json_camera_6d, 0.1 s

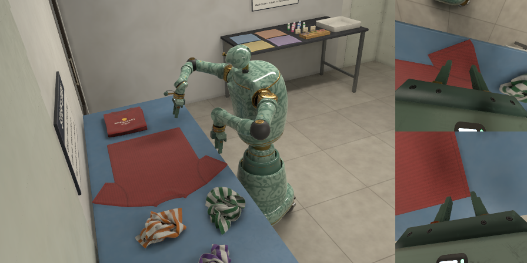R -147 -113 2286, -20 88 43, -27 -48 84, 44. L 115 97 1917, 0 87 49, 31 46 -83, 44. Base. Camera 1986, -9 -85 -51
{"right": {"position": [-0.147, -0.113, 2.286], "rotation": [-0.941, -0.049, -0.334, -0.272, -0.476, 0.836], "gripper": 0.044}, "left": {"position": [0.115, 0.097, 1.917], "rotation": [0.951, -0.152, 0.268, 0.308, 0.462, -0.832], "gripper": 0.044}, "base": [0.000, 0.000, 0.000]}

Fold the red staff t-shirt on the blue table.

{"right": {"position": [-0.134, -0.077, 2.305], "rotation": [-0.923, -0.069, -0.379, -0.306, -0.468, 0.829], "gripper": 0.044}, "left": {"position": [0.121, 0.124, 1.931], "rotation": [0.951, -0.167, 0.259, 0.308, 0.464, -0.830], "gripper": 0.044}, "base": [0.000, 0.000, 0.000]}
